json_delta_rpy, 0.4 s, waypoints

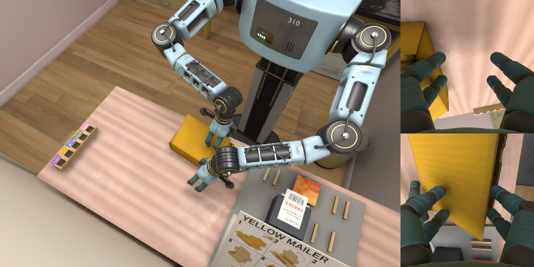R 421 5 120, 14 1 -99, -99 -7 -14, 55, tips 19 -35 131, 19 36 132, -19 36 132, -19 -35 131. L 566 29 74, 18 -33 -93, 98 6 17, 57, tips 19 38 131, 19 -35 131, -19 -38 131, -19 38 131. Base. Camera 776 195 911, -38 -29 -88, -61 79 0

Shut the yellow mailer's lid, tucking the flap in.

{"right": {"position": {"x": 2.1, "y": -1.1, "z": -1.6}, "rotation": {"roll": 0.0, "pitch": -0.5, "yaw": 0.1}, "grip": 0.36, "thumb": {"thumb_x": 0.0, "thumb_y": -0.2, "thumb_z": 0.0}, "index": {"index_x": 0.0, "index_y": -6.2, "index_z": -1.0}, "middle": {"middle_x": 0.0, "middle_y": -3.7, "middle_z": -0.4}, "ring": {"ring_x": 0.0, "ring_y": -0.3, "ring_z": 0.0}}, "left": {"position": {"x": -1.3, "y": -0.7, "z": -0.9}, "rotation": {"roll": 0.0, "pitch": 0.0, "yaw": 0.2}, "grip": 0.61, "index": {"index_x": 0.0, "index_y": -11.2, "index_z": 0.1}, "middle": {"middle_x": 0.0, "middle_y": -0.3, "middle_z": 0.0}, "ring": {"ring_x": 0.0, "ring_y": 0.3, "ring_z": 0.0}}, "base": {"forward": -0.2, "left": -0.7, "turn_left": 0.1}}
